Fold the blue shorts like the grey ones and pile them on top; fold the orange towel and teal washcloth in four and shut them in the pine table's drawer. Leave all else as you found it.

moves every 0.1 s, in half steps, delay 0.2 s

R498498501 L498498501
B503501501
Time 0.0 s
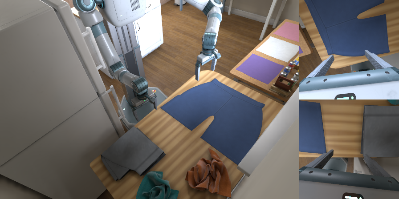C550 R467744423500600500418500442128e421704490 L565726482500600500418500442128e585656565

B510505505
B521511509
B531516513
B539520517
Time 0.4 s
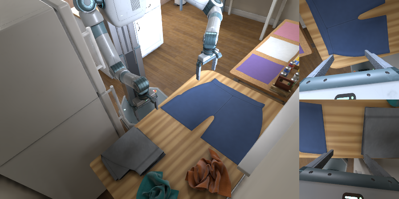C550 R472744422500600500419500441128e427704488 L569725482500600500419500441128e589656565

B544523520
B548525521
B549525522
B547525521
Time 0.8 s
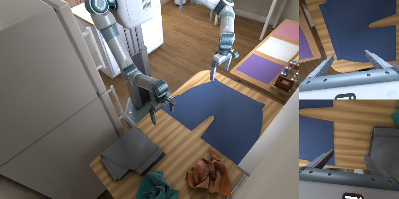C550 R496745415500600500422500437128e443704480 L591727480500600500422500437128e602656564

B543523520
B538520517
B531515514
B522511510
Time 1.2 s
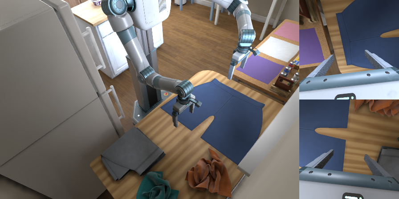C550 R529744409499600500427500432128e475704470 L619727481500600500427500432128e627656565

B512506506
hold
hold
hold
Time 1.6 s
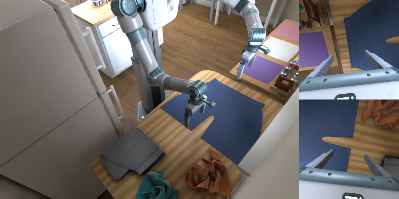C550 R538744408499600500428500431128e483704467 L627726481499600500428500431128e633656566

hold
hold
hold
hold
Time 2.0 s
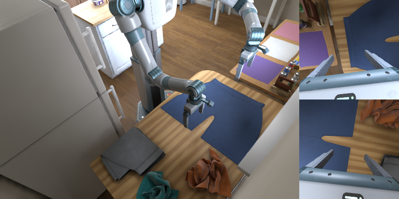C550 R538744408500600500428500431128e483704467 L626726481500600500428500431128e633656566

hold
hold
hold
hold
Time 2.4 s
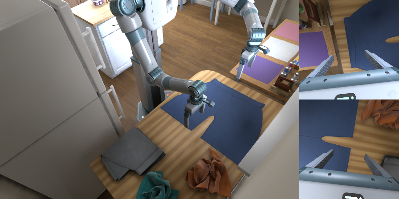C550 R538744408500600500428500431128e483704467 L626726481500600500428500431128e633656566

hold
R514490488495500496494 L505494489499500498494
R532478472492500491482 L515490477497500497482
R559462449486500485500 L527484458495500494500
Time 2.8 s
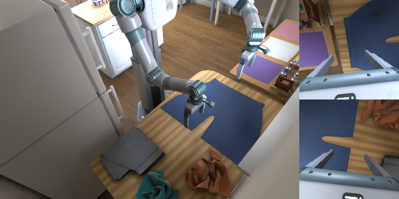C550 R538744408500600500428500431122e483704467 L627726481500600500428500431122e633656565

R580452430481500480488 L538482445494500494488
R593444420476500476500 L543480434492500491500
R597440417474500475487 L546478430490500491487
R597438417474500475500 L546476430490500491500
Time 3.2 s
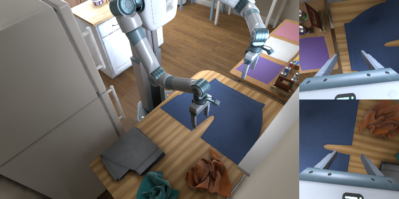C550 R550738398510599490428500431098e488701462 L632724473503600497428500431098e633654560

R597436417474500475488 L546474432490500491488
R599436415475500473500 L546474432490500491500
R599436415473500473488 L546476430490500491488
R599436415473500473500 L548476431490500491500
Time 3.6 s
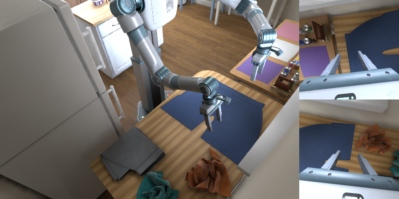C550 R564729385521595478428500431073e494697458 L639721463507599493428500431073e632653554

R596436418474500475494 L546476432492500491494e490476443
R582444431477500478500 L538480443492500491500
R564454446482500482500 L530482455
R539470468489500488500 L516488474
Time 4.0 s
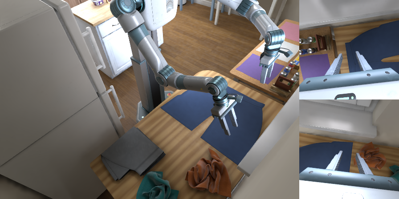C550 R582718370535586464428500431055e502690451 L648717450512599488428500431055e631649543

hold
L501496498499500498500
hold
L498498501
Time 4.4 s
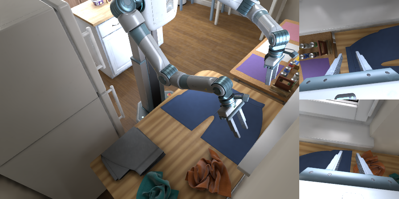C550 R587715366539583460428500431055e504688449 L651716446513598486428500431055e630647541

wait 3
R496498501 L496496501
hold
hold
R496496501
L498496501
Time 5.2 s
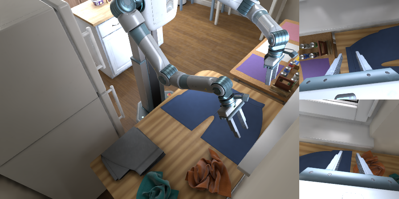C550 R587715366539583460428500431055e503688449 L650716446514598486428500431055e630648541

hold
R498498501
R498502501 L498500501
R498510501e504510499 L498508501e498510493
R498522501e504524499 L498522501e498524493
R498538501e504540499 L498538501e498540493
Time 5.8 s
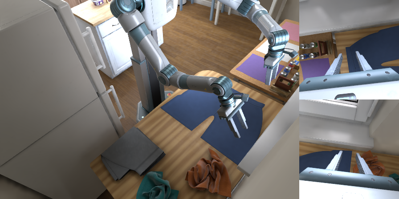C550 R587715365539583460428500431055e503688449 L650716446514598486428500431055e630648541

R498550501e502548499 L498552501e497552495
R498562501e500554500 L498564501e495560494
R498564501e500556500 L498564501e494562494
R498564501e501556498 L498562501e495562494
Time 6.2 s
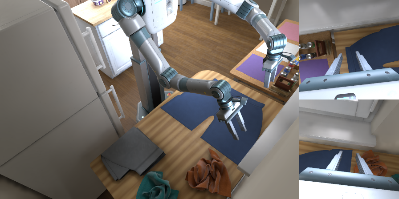C550 R587722366539583460428500431055e504693450 L650723446514598486428500431055e630653541

R498558501e501556496 L498556501e496560493
R498556501e501556496 L498554501e498558493
R498556501e501556496 L498556501e498560493
R498556501e503556497 L498556501e498558493
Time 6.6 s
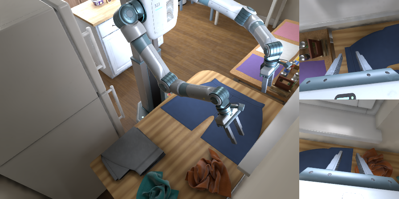C550 R587734366539583460428500431055e503706450 L650735447514598486428500431055e630665541

R498558499e503556497 L498558501e495560494
R498558499e502554499 L498558501e496560493
R499554502e503552497 L498554501e498558493
R499552502e503552497 L498552501e498556493
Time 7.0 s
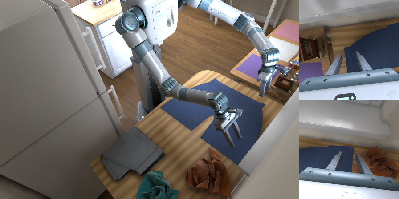C550 R587743366539583460428500431055e503715450 L650744447514598486428500431055e630675541

R498552501e503554497 L498552501e498556493
R498552501e503554497 L498552501e498556493
R498546501e504552495 L498546501e500554494
R498532501e504542495 L498532499e500542494
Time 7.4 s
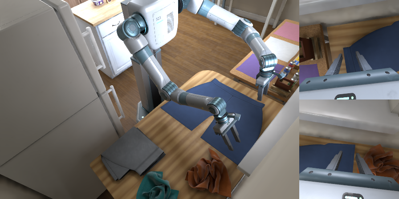C550 R587753366539583460428500431055e503725450 L650754447514598486428500431055e630684541

R498516499e504524495 L498516501
Re503508497
L498500501
R498500501 L498500501
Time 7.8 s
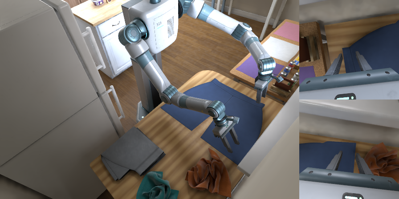C550 R587757366539583459428500431055e503730450 L650758446514598486428500431055e631689541

hold
hold
hold
R509500490 L501504498
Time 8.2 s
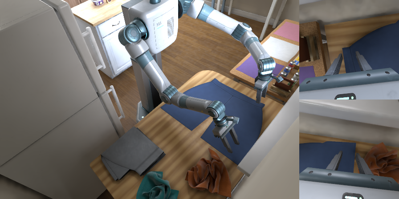C550 R587757366539583460428500431055e504730449 L650758446514598486428500431055e631690541

R521502479 L504512493
R536508463 L508522486
R546516453498500499500 L510530482
R547524449 L510534482
R543530455 L508536486
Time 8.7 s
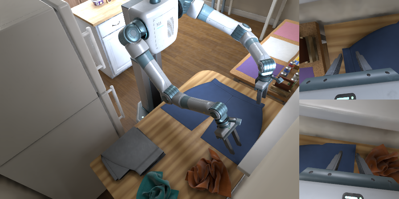C550 R591758362539583460428500431055e507726446 L651760445514598486428500431055e629691538

R537534461 L505536489498500499500
R530538469 L504536493
R524542476 L502538494
R516546482 L501538498
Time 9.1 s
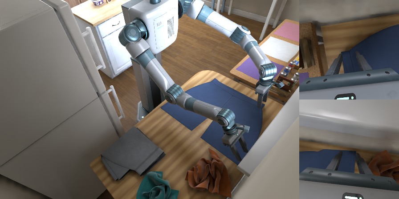C550 R598763355539583459428500431055e511720441 L653766443514598486428500431055e627692536

R509544490 L498534499
R504538495 L498526501
R500524500 L498516501
hold
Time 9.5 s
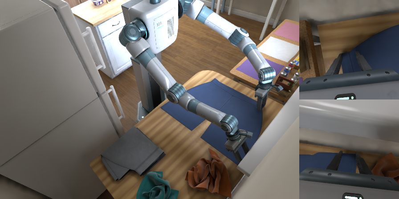C550 R601770351539583459428500431055e513716438 L653773442514598486428500431055e625695534

R498504501
hold
hold
hold
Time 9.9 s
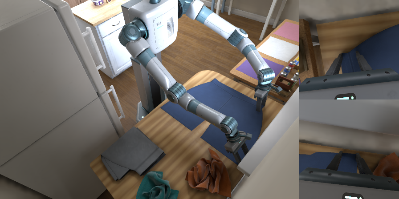C550 R601773351539582459428500431055e514715438 L653774442514598485428500431055e624696534

hold
R499504504500498500494 L496504501499500502494
R503504505500498500490 L494504498499500502490
R504504507500500500490 L493504496500500500493
R504504507502500501490 L489504495500500500490
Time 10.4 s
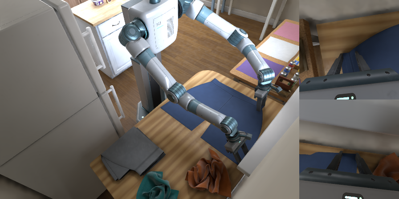C550 R602773351539582459428500431045e514715438 L653774442514598485428500431046e624696534

R504504507 L489504495
R504504507502500501495 L489504495499500502494
R503504509 L489504495
R503504509500500500493 L490504493499500502494
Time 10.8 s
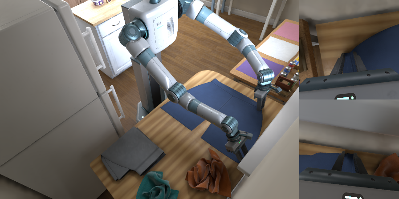C550 R603773351539582459428500431031e514715438 L653774441514598486428500431030e624696533

R503504509 L490504493
R503504509500500500494 L490504493500500500493
R503504509 L489504495
R503504509502500499494 L491504495500500500494
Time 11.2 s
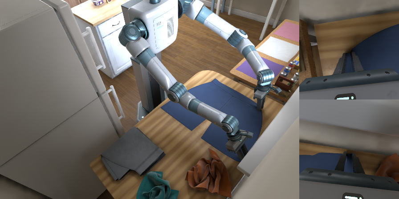C550 R604773352539582458428499431018e515715439 L652774440514598486428500431018e623696532

R503504509 L491504495
R505504510502500499494 L491504495498500501494
R507504511502500501494 L488504492498500501494
R507504511 L488504492500500500495
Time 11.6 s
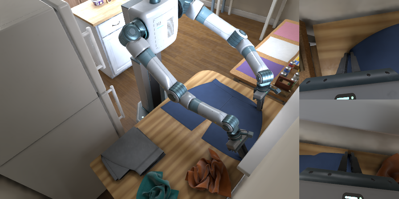C550 R605773354540582459428500431004e515715440 L650774439514598486428500431011e623696531

L488504492500500500495
L491504495500500500495
hold
hold
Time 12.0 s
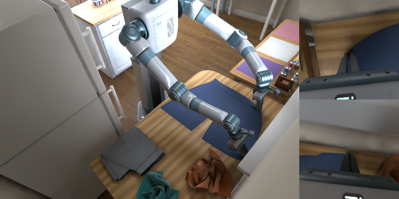C550 R606773354539582459428500431004e516714440 L649774438514598486428500431010e622696530

hold
R493492510 L495498503498500499500
R487478517499500498500 L493490504
R477456527 L489478507495500496500
R469438532495500494500 L488466513493500496500
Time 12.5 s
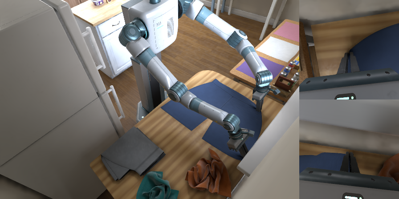C550 R605772355539582459428500431004e515716441 L649774438514598485428500431010e623696531

R463428539 L485458516494500494500e522490532
R461428540495500494500 L485456516494500494500
R458430542495500494500 L485458516492500491500
R458432542495500494500 L485460516492500491500
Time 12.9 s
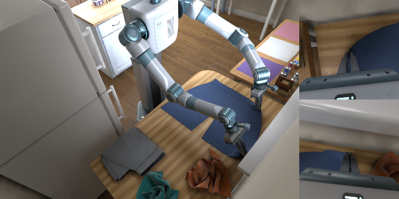C550 R601763360541580457428500431004e511723446 L647769440517597482428500431010e625696536

R458432542495500496500 L482462518490500491500
R457432543493500496500 L482462519490500491500
R455434545494500494500 L480464519488500490500
R455436545494500494500 L479464521488500490500
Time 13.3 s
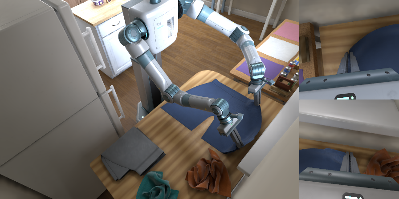C550 R593751368544577454428500431004e506731452 L645762442523595476428500431010e629695544

R452438546495500494500 L477466520488500490500
R452438546495500494500 L479464521491500489500
R452440546495500494500 L477466522491500489500
R450442547494500494500 L476466524491500489500
